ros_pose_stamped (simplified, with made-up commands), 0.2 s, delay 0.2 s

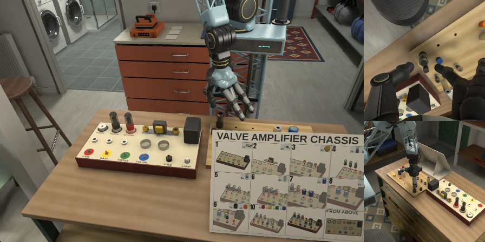R 518 6 126, 2 6 -100, 43 90 6, 51, tips 0 -38 176, 30 125 157, 0 36 178, -30 124 157. Base. Camera 1363 160 708, -74 -29 -61, -33 94 -5
pose: {position: {x: 0.5176, y: 0.0062, z: 0.1257}, orientation: {x: 0.222, y: 0.975, z: 0.029, w: 0.002}}
gripper: {position: 0.0509}
thumb: {thumb_x: 0.0000, thumb_y: -0.0380, thumb_z: 0.1758}
index: {index_x: 0.0303, index_y: 0.1247, index_z: 0.1569}
middle: {middle_x: 0.0000, middle_y: 0.0361, middle_z: 0.1780}
ring: {ring_x: -0.0303, ring_y: 0.1242, ring_z: 0.1574}
base: {forward: 0.0000, left: 0.0000, turn_left: 0.000}

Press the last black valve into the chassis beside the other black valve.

pose: {position: {x: 0.5171, y: 0.0056, z: 0.1029}, orientation: {x: 0.222, y: 0.975, z: 0.024, w: 0.005}}
gripper: {position: 0.0319}
thumb: {thumb_x: 0.0000, thumb_y: -0.0275, thumb_z: 0.1758}
index: {index_x: 0.0303, index_y: 0.1242, index_z: 0.1571}
middle: {middle_x: 0.0000, middle_y: 0.0255, middle_z: 0.1780}
ring: {ring_x: -0.0303, ring_y: 0.1245, ring_z: 0.1572}
base: {forward: -0.0001, left: 0.0000, turn_left: 0.000}
